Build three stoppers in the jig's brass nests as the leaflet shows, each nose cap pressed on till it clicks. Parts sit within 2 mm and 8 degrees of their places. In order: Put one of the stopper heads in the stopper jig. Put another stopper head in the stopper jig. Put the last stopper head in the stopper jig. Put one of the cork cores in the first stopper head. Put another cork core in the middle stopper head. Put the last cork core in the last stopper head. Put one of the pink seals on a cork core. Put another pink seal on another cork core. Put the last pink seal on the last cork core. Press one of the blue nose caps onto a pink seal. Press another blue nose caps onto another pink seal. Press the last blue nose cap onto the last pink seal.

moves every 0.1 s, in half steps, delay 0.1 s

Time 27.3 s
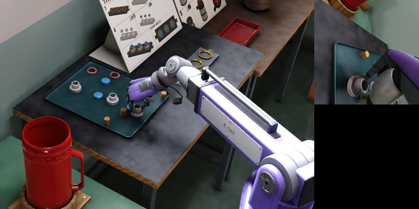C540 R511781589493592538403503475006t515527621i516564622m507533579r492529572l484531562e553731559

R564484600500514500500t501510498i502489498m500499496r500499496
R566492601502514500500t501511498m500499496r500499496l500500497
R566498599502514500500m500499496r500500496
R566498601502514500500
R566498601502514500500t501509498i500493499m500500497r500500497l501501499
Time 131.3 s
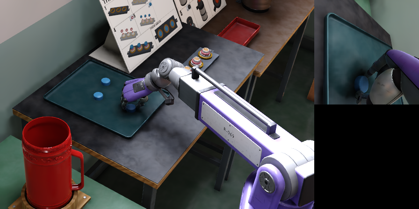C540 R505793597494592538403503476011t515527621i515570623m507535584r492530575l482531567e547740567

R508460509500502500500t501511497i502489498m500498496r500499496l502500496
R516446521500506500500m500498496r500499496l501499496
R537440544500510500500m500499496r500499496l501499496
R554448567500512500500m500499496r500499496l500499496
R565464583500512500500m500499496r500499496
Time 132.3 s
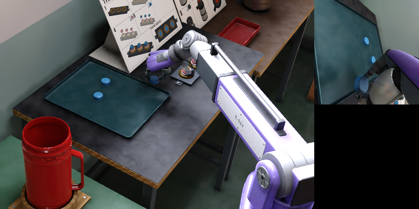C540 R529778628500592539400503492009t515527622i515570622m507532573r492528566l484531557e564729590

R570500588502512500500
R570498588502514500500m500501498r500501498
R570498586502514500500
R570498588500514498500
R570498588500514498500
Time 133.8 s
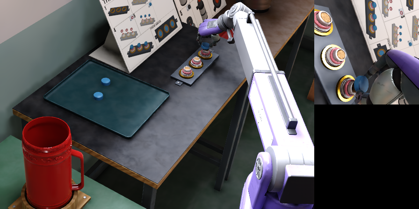C540 R576782687511592537402503521009t515527622i515570622m507533570r492529564l483531556e599732640

hold
R500498498502500500500
hold
hold
R500498498499500496500t500511497m500500499r499500498
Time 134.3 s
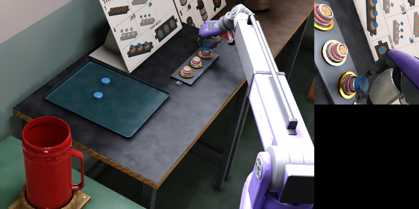C540 R576782687511592537402503522009t515527622i515570622m507533570r492529564l483531556e599732640

R500500498497500493500
R498504498
R498506498497500496500
R499510496
R499510496
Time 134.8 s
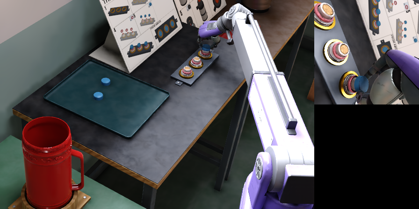C540 R576784687515592536403507521009t515527622i515570622m507533570r492528564l483531556e597733641

R500508498
hold
hold
hold
hold
hold
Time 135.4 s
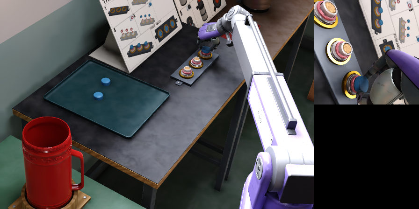C540 R576785687515592535403507521009t515527622i515570622m507533570r492528564l483531556e597734642

R499496496
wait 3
Rt501520494i503480496m500500502r500501500l501500502
R500500498t503531487i505468490
R500502498t504533485i506466488m500500501
R500506498t505534485i505465487
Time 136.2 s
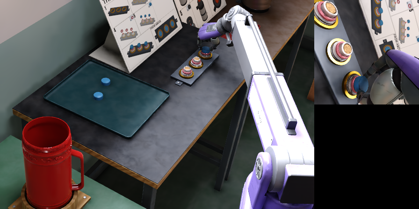C540 R576785687514592535403507521007t511528621i518569623m507533571r492529565l483531557e597734641

R499512496t508533485m500500499r500500498l501500500
R500514498i505465487
R500516500t509534484m500500499
R500520500
R500522500
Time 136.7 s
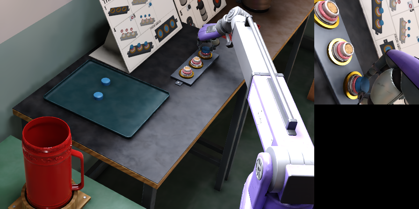C540 R576786686514592536403507521008t511527621i515568623m507533570r492529564l483531556e597735641

R500520500
Rt507534484
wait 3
R500512500t504518494i503482496r500500499
R500506500t501500500i500499500r500500501
R500500502t500499500i500501500r499500500
R500496502r500500499
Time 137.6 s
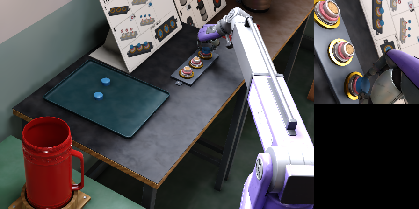C540 R576786686514592536403507521010t510526621i515570623m507533570r493529565l483531557e597735641

R500494500t501500500i500501500r500500499
hold
Rt501496500i500505500m500500501r500500501l500500501
Rt502491500i500508500m500502505r499500503l499500502
Rt503492500i500508500m499502510r499501509l499500508
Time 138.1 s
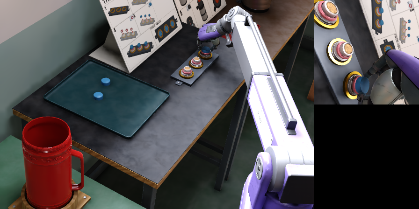C540 R576786687515592535403507521014t511523621i515573623m507533570r493529565l483531557e597734641

R500496498t503496500i500503500m499500510l500499508
R500484498i500499500m499502509l500501509
R495472495r500501503l500501503
R476464480500496502500t501501501i500498500m500503505r500501503l500501503
R452466462502494502500r500501503l500501504
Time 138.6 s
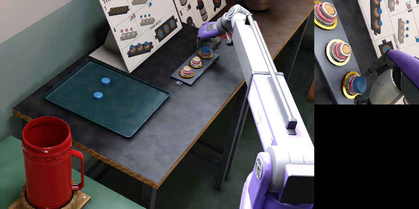C540 R574782685514592536402507521024t514518621i515577623m506536583r492530575l482531566e596731640

R428476445502490500500
R412490434502488500500m500500502
R403496431500486502500l500501502
R401498430500486502500
R399498432502486502500
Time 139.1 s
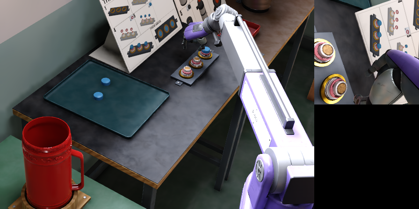C540 R555779672510592538401506512023t515518622i515577623m506536587r492531578l482532570e580729627

R400500434502486502500
R400500436502486502500
R400498438500486502500
R398498438500486502500
R397498440500486502500
